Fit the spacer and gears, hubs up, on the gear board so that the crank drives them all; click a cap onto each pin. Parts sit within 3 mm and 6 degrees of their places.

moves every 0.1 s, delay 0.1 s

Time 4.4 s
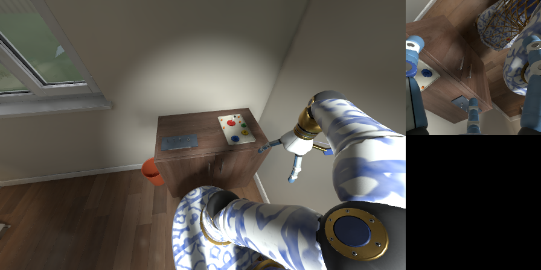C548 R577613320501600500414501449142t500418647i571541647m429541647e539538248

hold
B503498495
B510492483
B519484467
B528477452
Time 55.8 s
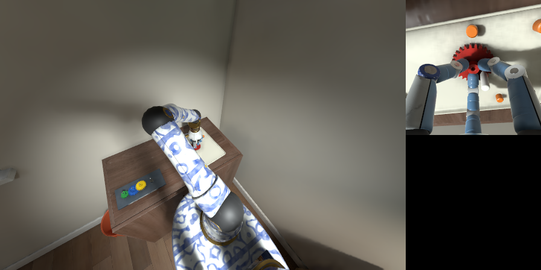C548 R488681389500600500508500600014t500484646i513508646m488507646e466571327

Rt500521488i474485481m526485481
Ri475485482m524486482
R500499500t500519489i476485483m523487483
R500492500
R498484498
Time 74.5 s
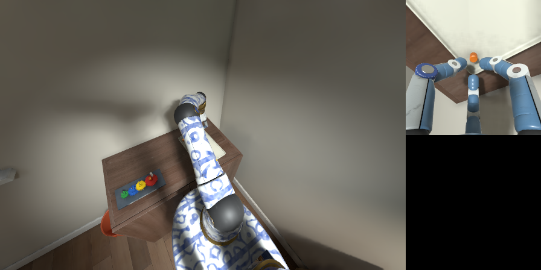C548 R495675425500600505413498549023t500480646i517509646m483510646e485582347

R500509500
R500517500501499501500
R500519500
R500515500500500500500t500503500i498499500m502499500
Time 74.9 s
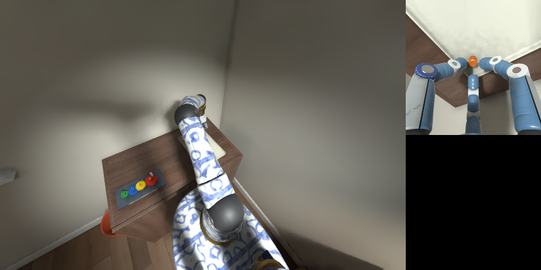C548 R495680425499600505413496548023t500480646i517509646m483510646e485583348

R500510500t500505500i496498500m504498500
R500506500t500505500m504498500
R500503499t500505500i496498500m504498500
Rt500503499i496498498m504498498
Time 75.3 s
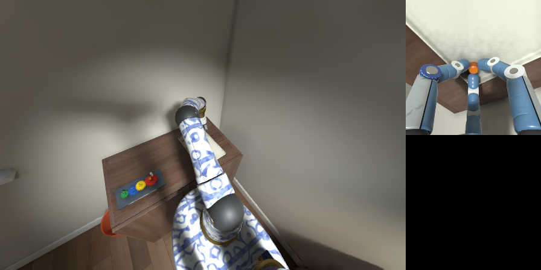C548 R495683425499600505413497549015t500485646i513508646m486508647e485586349

Rt500511494i485491491m515491491
Rt500518489i476486483m524486483
Rt500518489i476486483m524486483
Rt500518490i476487483m524486483
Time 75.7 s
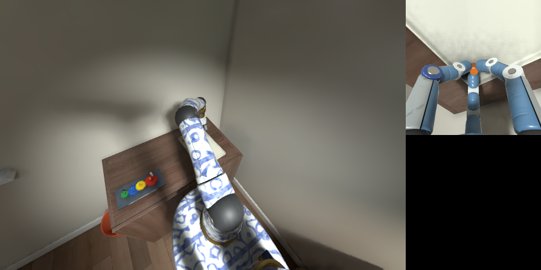C548 R495683425499600505413497549009t500489645i511506645m489506645e485586349

R499501499
R494499493500499500500
R489497485e487489489
R482493477500498500500
R477491470
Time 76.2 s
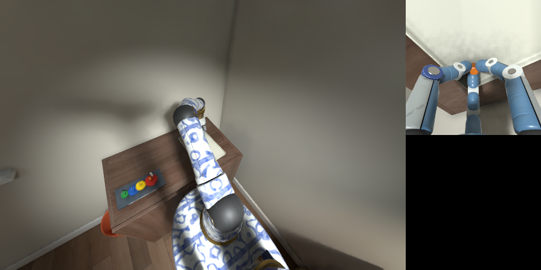C548 R493683422499600505412497548008t500489645i511506645m489506645e483583347

R473489464500498500500t500517490i477488484m523487484
R470489459
R469488457499498500500e480474468
R469488458499498500500e481477467
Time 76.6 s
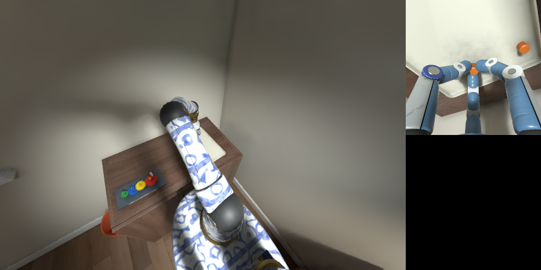C548 R482679408499600506411496546009t500489645i511506645m489506645e475572336

R469489458499498500500t500516491i478488485m522488485
R468490457499498500500
R468490458499498500500
R468490458
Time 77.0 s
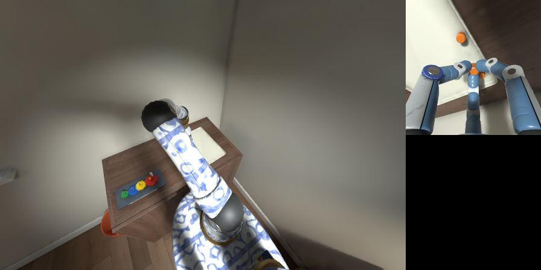C548 R469675390498600506410496543009t500489645i511506645m489506645e469562322

R469490458499498500500e490485465
R469490457499498500500
R468491457499498500500
R469491458499498500500
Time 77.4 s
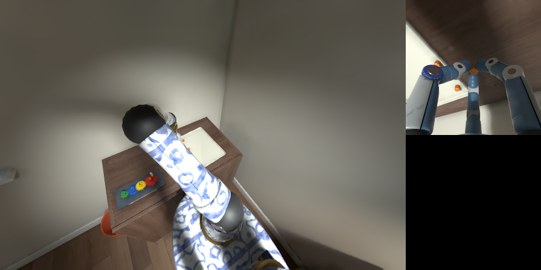C548 R455670372498600506409496540009t500489645i511506645m489506645e465555307

R469492458
R469493458499498500500e496494468
R468493458
R468494457499498500500
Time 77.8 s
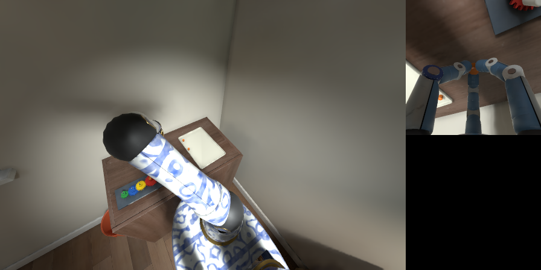C548 R442667354498600505408496538009t500489645i511506645m489506645e464551293

R468495457499498500500
R469498458499498500500
R471501461500498500500e495502475
R474504465500498500500e493505478
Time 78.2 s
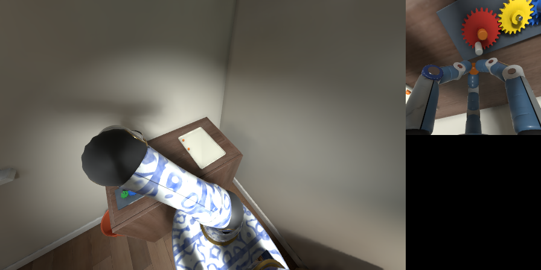C548 R429665336498600505407496536009t500489645i511506645m489506645e463549281

R480508473e493506486
R487512483499498501500i477489485m522488485e493507494
R494509492e495504498
Re498501500
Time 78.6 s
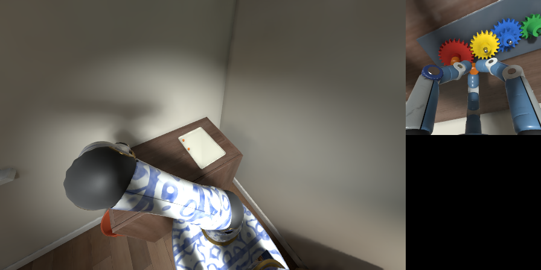C548 R420668324498600505406496533009t500489645i511506645m489506645e460552274

hold
hold
R496501495
R492502489
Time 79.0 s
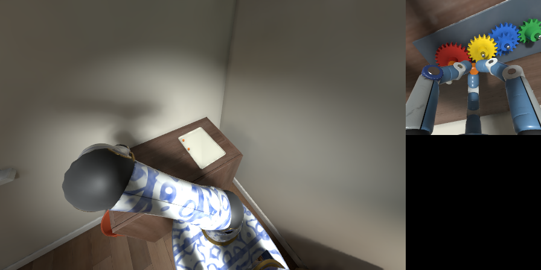C548 R419669324497600504406496533009t500489645i511506645m489506645e459552274

R492503488
R495504492
R497505498
R499505501
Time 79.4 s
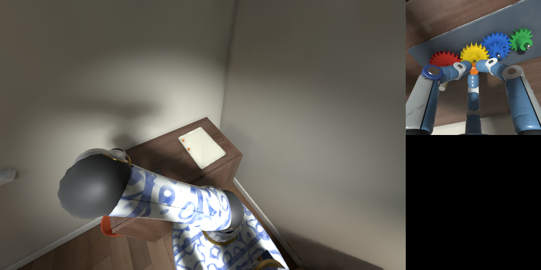C548 R417670320497600504406496533009t500489645i511506645m489506645e459553272

R500506501
R500506500
R500504500
hold
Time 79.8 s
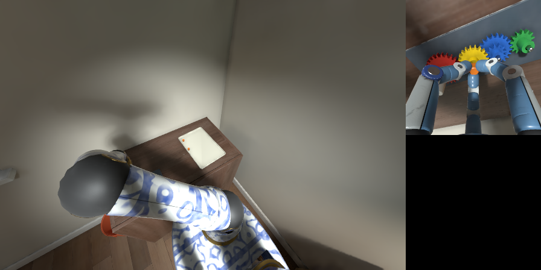C548 R416673320497600504406496533009t500489645i511506645m489507645e457555273

hold
R500504501
R500507501
R501507500
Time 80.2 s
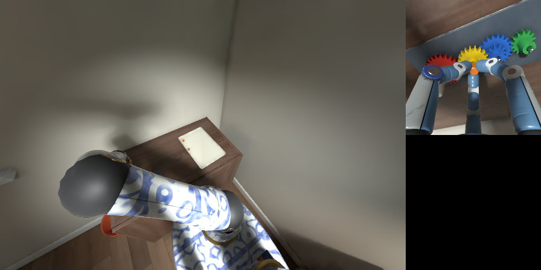C548 R416674320497600504406496533009t500489645i511506645m489507645e457555273

R501505501
R500500501
R500496501500500499500
R501496501i476489484m522488485
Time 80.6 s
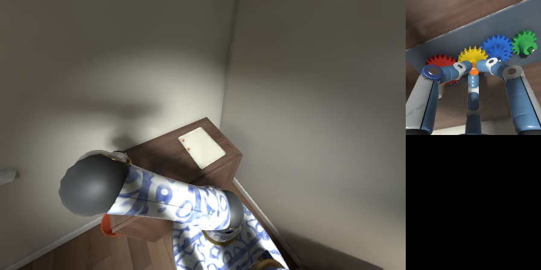C548 R416674320497600504406496533008t500489645i511506645m489507645e457555273

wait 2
R500498501t500508496i487494493m512494493
R500499501t500499500i500499500m500499500
Ri501500500m499500500
Rt500499500i501501500m499501500
R501500500t500499499i501501499m498501499
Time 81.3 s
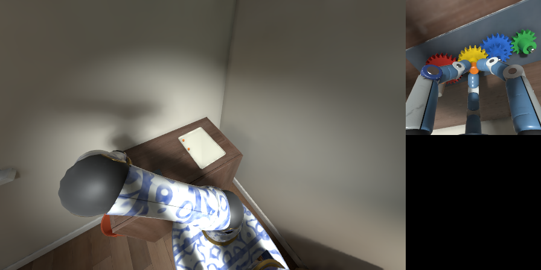C548 R416674320497600504406496533013t500487646i514507646m488507646e457555273

Rt500498499i501501499
R500499500m499501500
R500491500t500499500
R501483502500501500500t500498500i501501500m498501500
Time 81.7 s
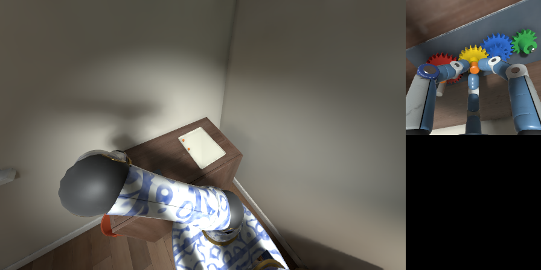C548 R416674320497600504406496533016t500485645i515508646m486508645e457555273

R508481511500506500500m498501500
R515484522499512500500t500496501i502502501m497501501
R522490533499516500500i502502501m497501501e503498512
R526495540499516500500t500497502e499501517
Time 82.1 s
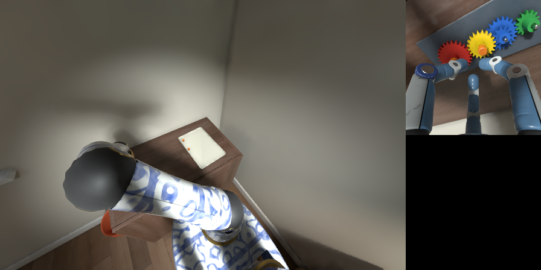C548 R421666326498600504410496543021t500482645i516509646m484509646e460551274

R528499543499515500500t500498501
R529501544500515500500
R529502544500516499500i501500500
R528503543500516500500
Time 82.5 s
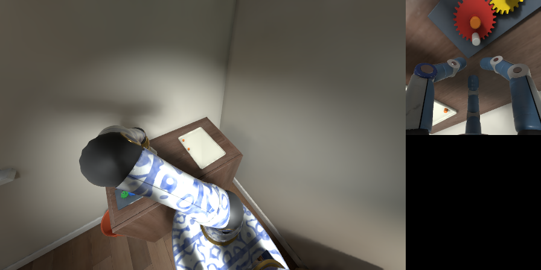C548 R432666344498600503422497562025t500479646i517510646m482510646e460552283

R528504543499515500500e495511527
R529504543500515500500
R528505543500516500500
R528505543500516500500
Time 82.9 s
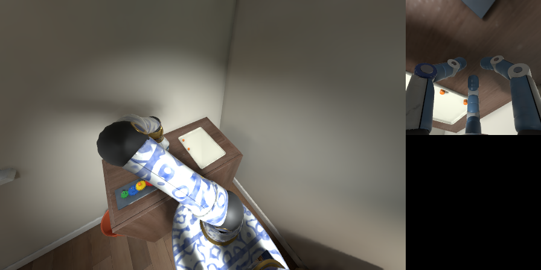C548 R444667362499600502438498579025t500479646i518510646m482510646e459556295

R528505543500515500500
R529506543500515500500
R529507543500515500500e501521534
R528507542500516500500
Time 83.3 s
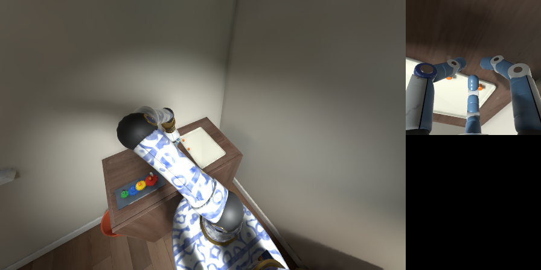C548 R456670381500600501458499591025t500479646i518510646m482510646e459562309

R526508539500516500500
R523508536500515500500
R519508528500515500500
R513508520500514500500
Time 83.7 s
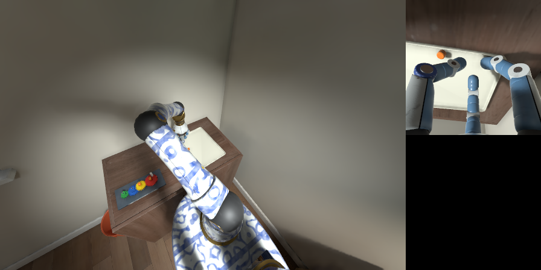C548 R467673396500600500479500598025t500479646i518510646m482510646e461572323

R507505510500509501500
hold
R500499500501501500500
hold
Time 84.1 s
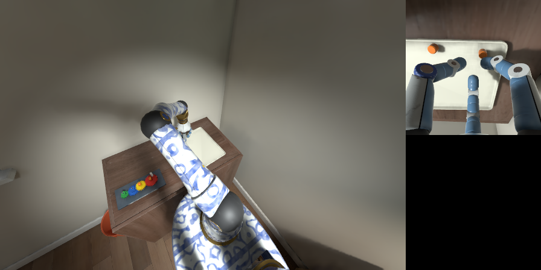C548 R469675400500600499490500599025t500479646i518510646m482510646e463576328

R500500500
R501501500
R501505499
R501510498
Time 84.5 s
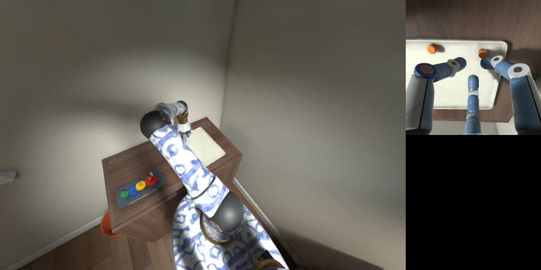C548 R470675400500600500490500600025t500479646i518510646m482510646e463576328

R500511499
R500509500
R500506500
R500504500e497505500
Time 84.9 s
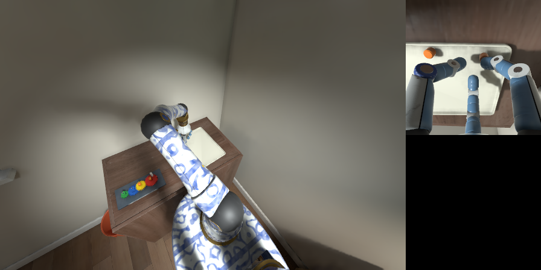C548 R470680400500600500490500600025t500479646i518510646m482510646e462577329

R500502500
hold
R501501500
Ri501501501
hold
R503501501
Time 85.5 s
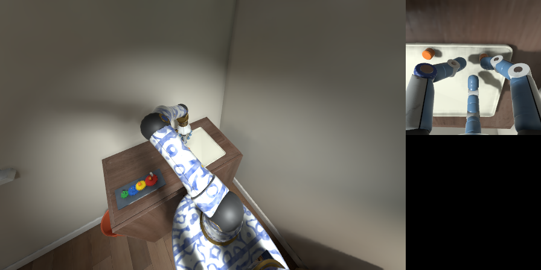C548 R470680400500600500490500600025t500479646i518510646m482510646e462578329

R505501503
R506502504
R506501504
R504498502i500502501
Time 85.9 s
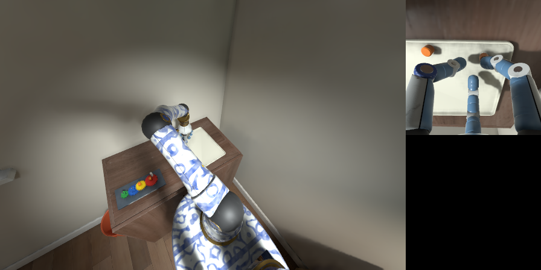C548 R471680401500600500490500600025t500479646i519509646m482510646e462579330

R501495502
R491492504t500503499i495498498m504498499
R483492507t500507498i491495496m508495497
R487495505t500500501i499499500m500500501
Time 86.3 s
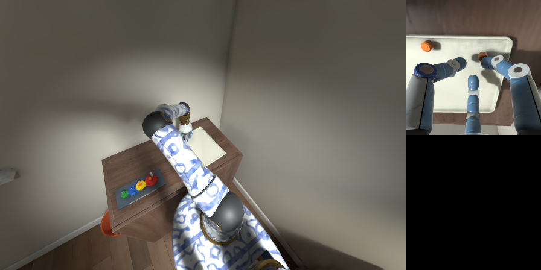C548 R471678402500600500490500600024t500480646i518511647m483510646e463578330

R495498502t500498501
Ri504502502
hold
R500501500m499501500
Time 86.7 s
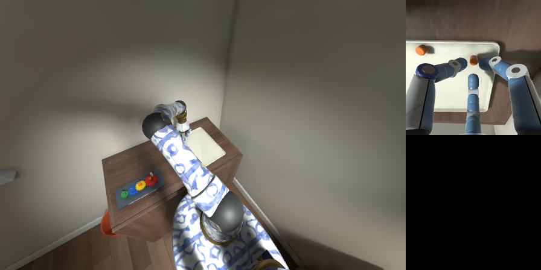C548 R467677403500600500490500600022t500481647i516509646m484509647e462579330

R500506501
R500512501
R500514501
R501512500t500503500i498499500m503498500
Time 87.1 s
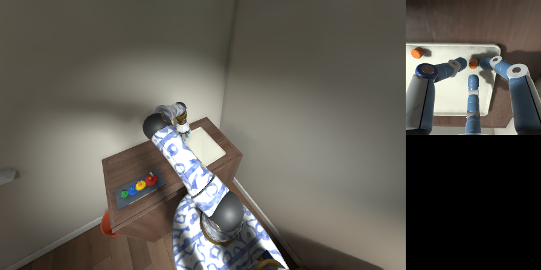C548 R467680404500600500490500600023t500481647i517510647m483510647e462581331

R501508500t500505500i496498500m505497500
R500505500t500505500
Rt500504500i496497500m504498500
R500502499t500506497i492496496m508496496
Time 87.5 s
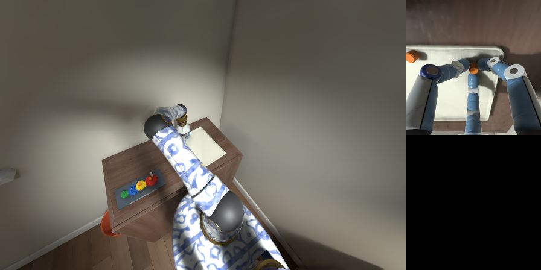C548 R467683404500600500490500600015t500485647i514508647m487508647e462583332

Rt500513493i484490490m517490490
Rt500517490i479488485m522487485
Rt500515492i480488487m520488487
R500501500t500515492i480488487
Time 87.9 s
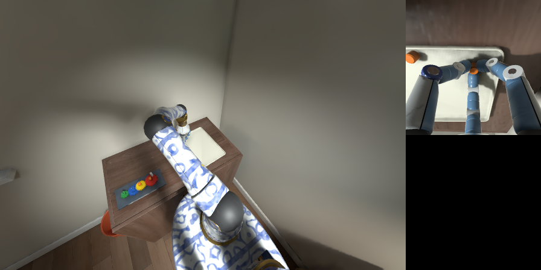C548 R467683404500600500490500600009t500488645i511507645m490506645e462583332

R499500500500499500500i480488486m520489486
R497493496500497500500
R494486491500495500500
R488481481501494500500e492482480
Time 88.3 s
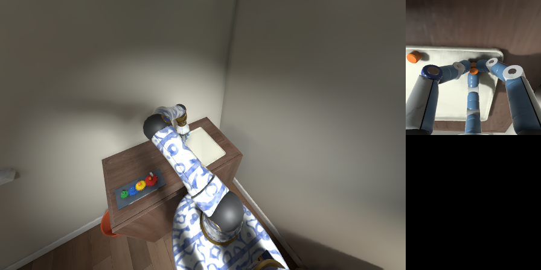C548 R467682402500600500487500599009t500488645i511507645m490506645e462582331

R481481472500493500500e488480472
R475482463500494500500
R472483458500494500500
R471486455500493500500
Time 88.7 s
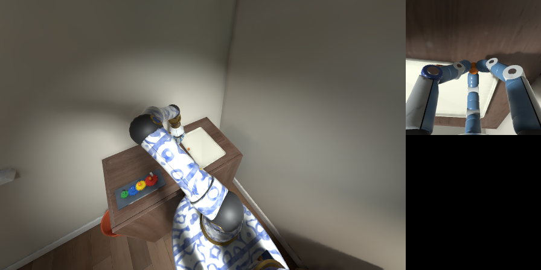C548 R458674390499600501479499598009t500488645i511507645m490506645e458573320

R470488455499493499500
R470490455499494499500e492485461
R469491455500494500500e493487461
R469492455500493500500
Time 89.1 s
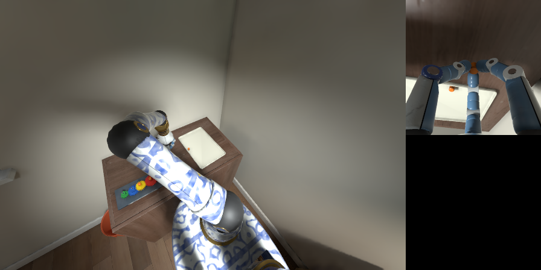C548 R446669371500600502469498595009t500488645i511507645m490506645e455564304

R470493455499493500500
R470494454499494500500
R470495454500494500500t500516491i481487487m519489487
R469496454500493499500e499497466
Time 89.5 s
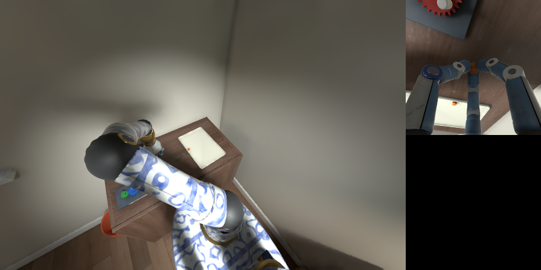C548 R434667354499600502461498592009t500488645i511507645m490506645e454559289

R469498455500493499500e498500467
R469499455499494500500e499500470
R470500455499494500500
R472502457500493500500
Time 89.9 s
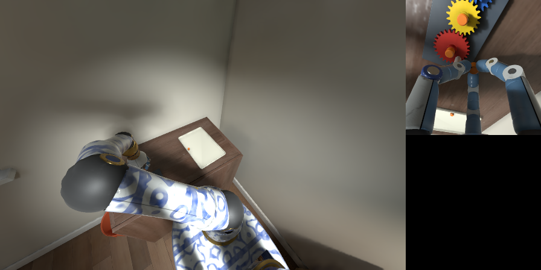C548 R420666333500600502452498588009t500488645i512506645m490506645e454558275

R475504462500493500500
R481507471500493501500
R487509480500494501500
R493506490
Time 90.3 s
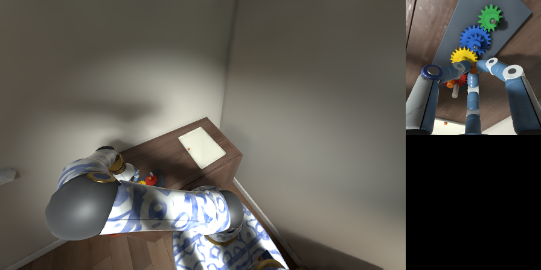C548 R410668319499600503443497582009t500488645i512506645m490506645e454559266

R497502497
hold
hold
R497503495499500500500
R495506491498500500500
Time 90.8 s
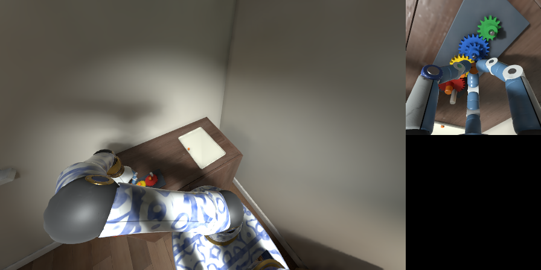C548 R409669317499600503442497581009t500488645i512506645m490506645e453559265

R497507494
R500506500
R501506502e496505499
R500506500
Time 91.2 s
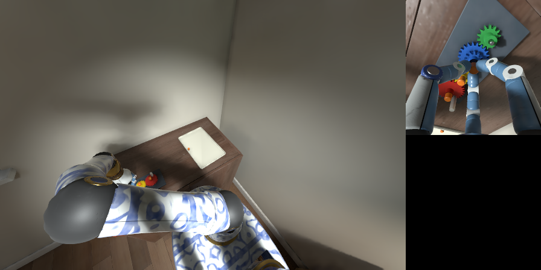C548 R408672315499600501442499581009t500488645i512506645m490506645e452561265

R500504500
hold
hold
hold
